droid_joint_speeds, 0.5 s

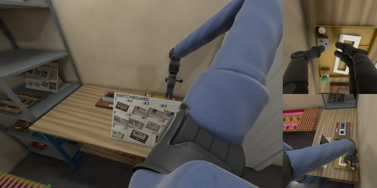R joints 16 127 -60 112 -42 20 -11, 305 -857 86, 1 0 -100, -29 96 0, 30, tips 0 -27 176, 15 25 178, -15 25 178. Torso joints 637. Head -58 36. Camera 99 -84 648, 43 -68 -59, -84 -54 0

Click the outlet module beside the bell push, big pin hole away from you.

[-0.01, -0.04, -0.02, -0.01, 0.02, -0.04, 0.00, 0.80, 0.000, 0.000, 0.000, 0.000, 0.000, 0.000, 0.000, 0.000, 0.000, 0.000, 0.00, 0.00]
